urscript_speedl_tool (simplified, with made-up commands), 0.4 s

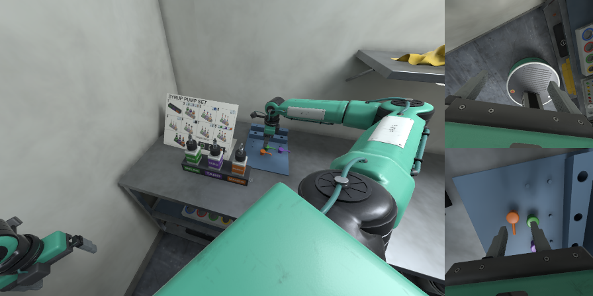R 236 538 600, 0 100 -1, 27 1 96, 42. L -423 510 65, 0 100 0, 77 0 64, 110. Base. Head -40 44. Camera 630, 0 70 72, 100 0 0

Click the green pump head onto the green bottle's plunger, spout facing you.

right: speedl(in_tool([-0.037, 0.058, 0.072, 0.02, 0.00, -0.51]), a=5)
right: rq_move(150)
left: speedl(in_tool([0.001, 0.001, 0.000, 0.00, 0.00, 0.00]), a=5)
left: rq_move(0)
set_base([0.000, 0.000, 0.000])
set_head([0.00, 0.00])
